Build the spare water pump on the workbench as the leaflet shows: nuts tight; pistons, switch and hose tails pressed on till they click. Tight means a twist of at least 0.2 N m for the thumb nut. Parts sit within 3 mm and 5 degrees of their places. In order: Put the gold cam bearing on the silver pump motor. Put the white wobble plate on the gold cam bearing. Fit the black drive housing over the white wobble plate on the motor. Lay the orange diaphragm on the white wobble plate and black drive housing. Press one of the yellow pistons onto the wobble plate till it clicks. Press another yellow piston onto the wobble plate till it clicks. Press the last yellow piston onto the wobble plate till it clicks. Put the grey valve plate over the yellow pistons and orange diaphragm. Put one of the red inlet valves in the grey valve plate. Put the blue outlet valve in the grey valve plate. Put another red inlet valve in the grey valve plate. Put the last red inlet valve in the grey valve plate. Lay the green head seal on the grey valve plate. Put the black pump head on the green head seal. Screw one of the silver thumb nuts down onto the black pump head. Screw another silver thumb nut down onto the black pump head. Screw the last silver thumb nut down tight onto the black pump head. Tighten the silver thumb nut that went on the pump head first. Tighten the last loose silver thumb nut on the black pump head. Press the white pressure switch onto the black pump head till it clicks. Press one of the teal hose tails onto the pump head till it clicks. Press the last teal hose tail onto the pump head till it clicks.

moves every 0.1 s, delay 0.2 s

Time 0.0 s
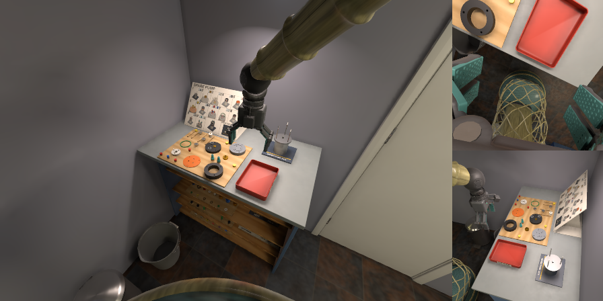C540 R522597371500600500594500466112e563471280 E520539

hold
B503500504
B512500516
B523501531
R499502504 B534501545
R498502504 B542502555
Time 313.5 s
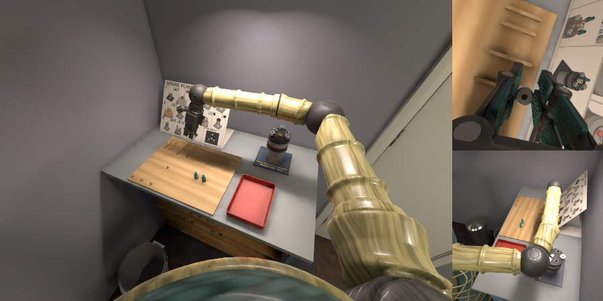C544 R456636425468594512535499594023e583581371 E487543

R553480485499496500500e549493482
R552480486499496500500e548495480
R553478486499496500500e546493478
R554477485499495499500e545491476
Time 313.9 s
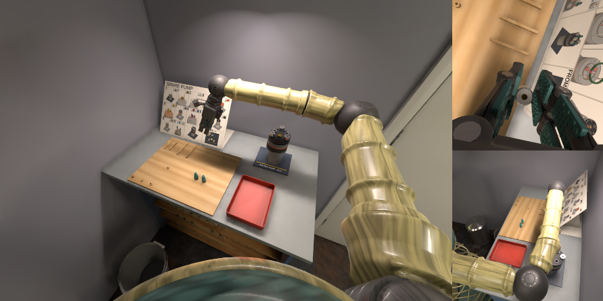C544 R478626419467594511530500595023e604578364 E487543

R554478485499495499500e544494474
R553477486499495500500e542495473
R553479485499495500500e541496471
R553478485499495499500e539495470
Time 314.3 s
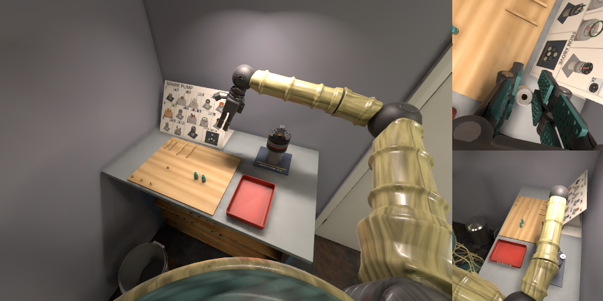C544 R501616413467594509524500597023e623574354 E487543

R553480485499495499500e537497469
R554482486499496499500e535498468
R555486485500496500500e535499465
R555491485500496500500e535502463
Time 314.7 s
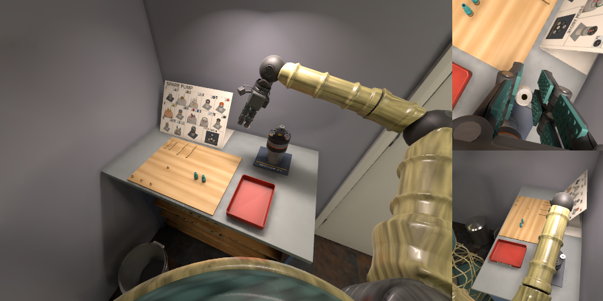C544 R524607407466594506518500598023e641573340 E487543

R552497486499496500500e531502464
R546502487499497499500e526505468
R537506490
R528508492
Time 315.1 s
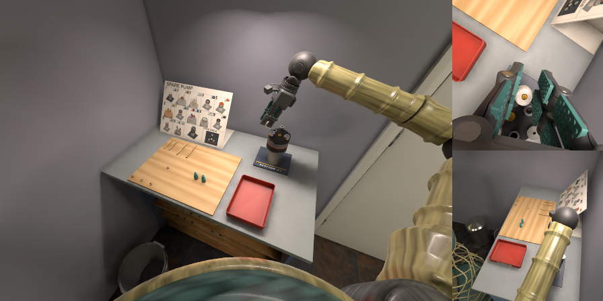C544 R547604401466594504513500599023e655573325 E487543

R516510495499499500500
R507508498
R502505500
hold
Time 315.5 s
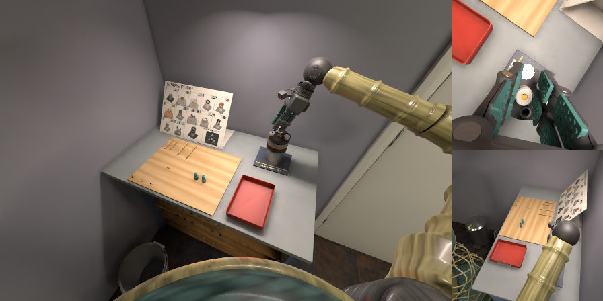C544 R557608399466594503511500599023e662576315 E487543

hold
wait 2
R498500499
hold
R498499500
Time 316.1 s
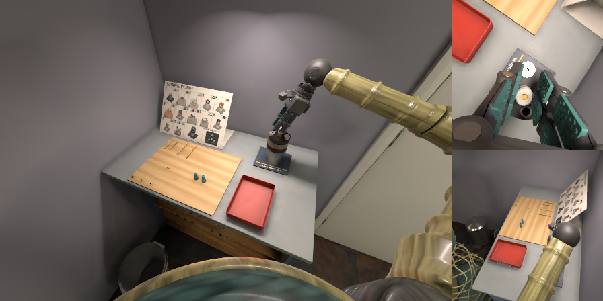C544 R557609399466594503511501599023e663576315 E487543

hold
hold
hold
R499503499
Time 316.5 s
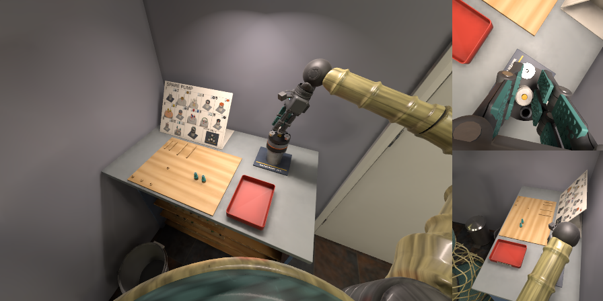C544 R557609399466594503511501599023e662576315 E487543

R499507499501500500500
R499509499
R500509499
R500509500
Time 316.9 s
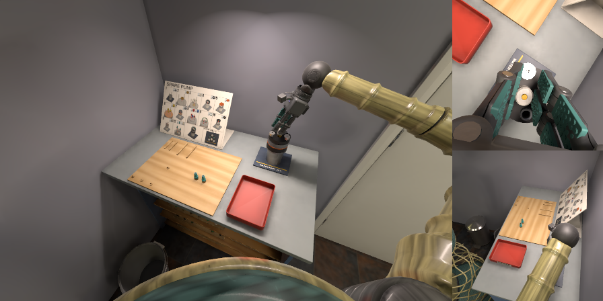C544 R557611398466594504511500599023e663576315 E487543

R500508500
R499507500
R499509500
R499509500
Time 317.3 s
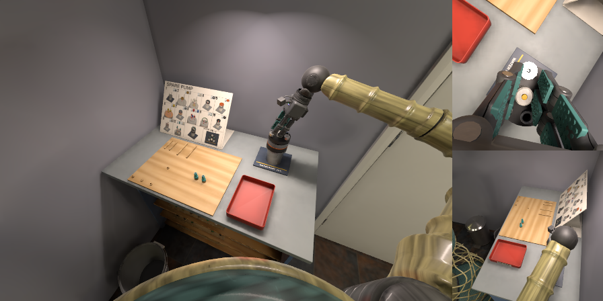C544 R557614399466594504511500599023e663577314 E487543

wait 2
R499505500
R499503500
R499500500
R499498500
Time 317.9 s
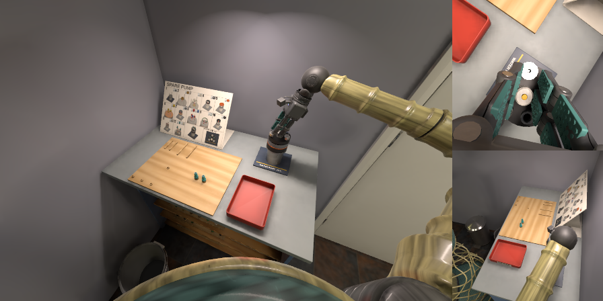C544 R557614399466594504511499599023e663577314 E487543

hold
hold
R499499500500500500500
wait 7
R499500500500500500510
R499500500500500500506
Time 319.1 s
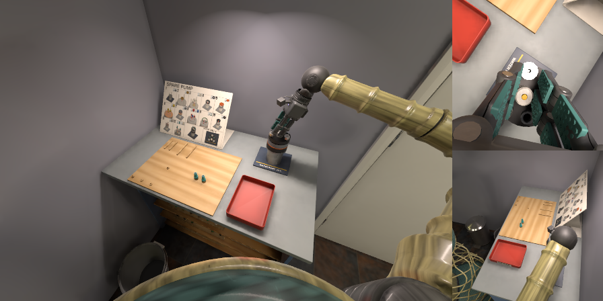C544 R557614398466594504511499599023e663577314 E487543

hold
hold
R499498499
R499492499
